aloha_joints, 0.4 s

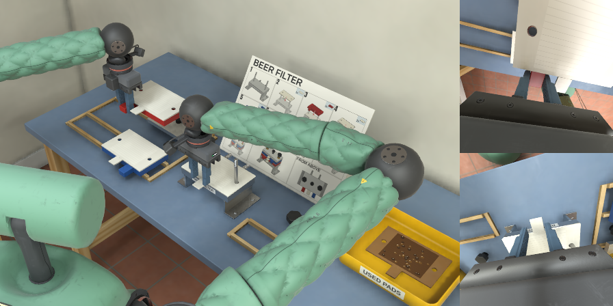R joints 109 38 -100 119 -76 84 -76, 639 -60 99, -1 1 -100, 42 91 0, 34. L joints 111 45 -95 104 106 -96 34, 754 201 199, 0 0 -100, -42 -91 0, 25. Torso joints 464. Camera -459 -528 1145, 73 26 -63, 32 -95 -1
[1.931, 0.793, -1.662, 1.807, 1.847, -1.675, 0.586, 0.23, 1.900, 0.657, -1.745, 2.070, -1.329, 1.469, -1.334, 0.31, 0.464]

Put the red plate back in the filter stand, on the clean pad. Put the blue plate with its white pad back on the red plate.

[1.930, 0.774, -1.653, 1.827, 1.857, -1.663, 0.627, 0.12, 1.966, 0.784, -1.709, 2.078, -1.259, 1.557, -1.471, 0.47, 0.463]
